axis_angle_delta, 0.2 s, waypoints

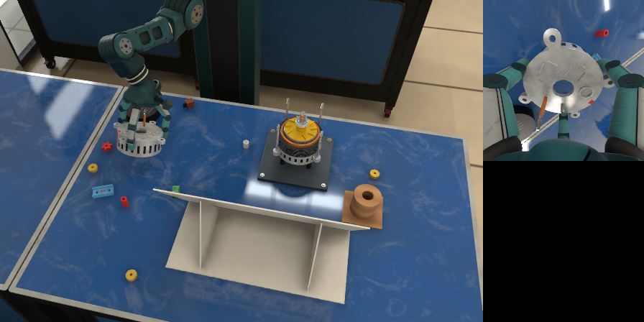R 494 -80 93, 42 -8 -90, 51 -81 31, 113, tips 0 -66 154, 56 33 153, -55 32 153. Base. Camera 1214 387 981, -61 -16 -78, -24 97 -1

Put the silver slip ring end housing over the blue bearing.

position: 0.0 0.1 0.7; rotation: -0.50 -0.36 0.79 17.5; gripper: 9.8; thumb: 0.0 2.7 -0.1; index: -3.7 -2.4 -0.5; middle: 3.5 -2.3 -0.5
base: 0.0 0.0 0.0
